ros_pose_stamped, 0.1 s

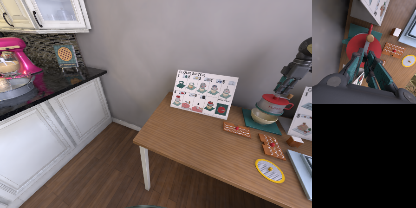R 958 -405 1072, 0 0 -100, -100 3 0, 13. Base. Camera 131 33 1397, 75 32 -58, 39 -92 0
pose: {position: {x: 0.9578, y: -0.4048, z: 1.0721}, orientation: {x: -0.695, y: 0.719, z: 0.001, w: 0.002}}
gripper: {position: 0.0130}
base: {forward: 0.0000, left: 0.0000, turn_left: 0.000}

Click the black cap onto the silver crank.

pose: {position: {x: 0.9584, y: -0.4045, z: 1.0689}, orientation: {x: -0.695, y: 0.719, z: 0.001, w: 0.002}}
gripper: {position: 0.0002}
base: {forward: 0.0002, left: 0.0000, turn_left: 0.000}
